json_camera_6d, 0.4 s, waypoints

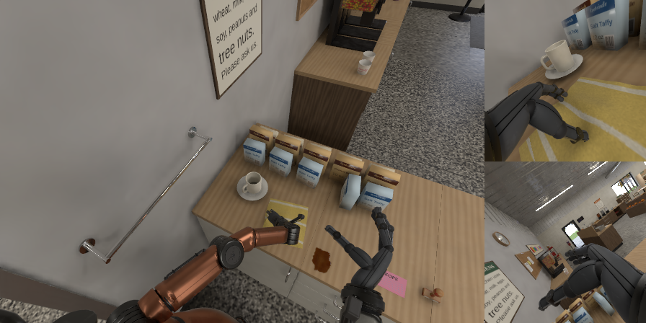R 214 114 465, -29 -77 56, 95 -32 5, 81, tips 13 -10 103, 18 89 104, 3 90 105, -11 90 102. L 175 275 1195, 27 29 92, 74 54 -39, 70, tips 13 2 104, 20 -81 105, 5 -81 106, -8 -34 56. Camera 1147, -6 -62 -78
{"right": {"position": [0.214, 0.114, 0.465], "rotation": [-0.143, -0.547, -0.825, 0.945, -0.322, 0.050], "gripper": 0.081, "thumb": [0.013, -0.010, 0.103], "index": [0.018, 0.089, 0.104], "middle": [0.003, 0.090, 0.105], "ring": [-0.011, 0.090, 0.102]}, "left": {"position": [0.175, 0.275, 1.195], "rotation": [0.612, -0.788, 0.063, 0.742, 0.545, -0.391], "gripper": 0.070, "thumb": [0.013, 0.002, 0.104], "index": [0.020, -0.081, 0.105], "middle": [0.005, -0.081, 0.106], "ring": [-0.008, -0.034, 0.056]}}

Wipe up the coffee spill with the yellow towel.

{"right": {"position": [0.213, 0.114, 0.465], "rotation": [-0.143, -0.547, -0.825, 0.945, -0.323, 0.050], "gripper": 0.081, "thumb": [0.013, -0.010, 0.103], "index": [0.018, 0.089, 0.104], "middle": [0.003, 0.090, 0.105], "ring": [-0.011, 0.090, 0.102]}, "left": {"position": [0.182, 0.282, 1.190], "rotation": [0.611, -0.781, 0.129, 0.760, 0.533, -0.372], "gripper": 0.070, "thumb": [0.013, 0.002, 0.105], "index": [0.020, -0.082, 0.105], "middle": [0.005, -0.081, 0.106], "ring": [-0.008, -0.034, 0.055]}}
